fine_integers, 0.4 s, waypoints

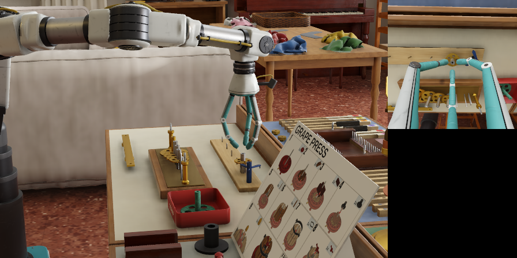R 693 -323 100, -1 0 -100, -60 -80 1, 25, tips 0 -19 199, 16 10 200, -17 10 200. Camera 84 -1965 616, 26 93 -26, 96 -28 -2
69319,-32317,10041,29743,-9991,-92,2529,0,-1889,19924,1636,958,19977,-1667,970,19974

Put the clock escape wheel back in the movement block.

69283,-32385,6793,29737,-10003,-36,2490,0,-1895,19921,1639,970,19971,-1680,966,19969
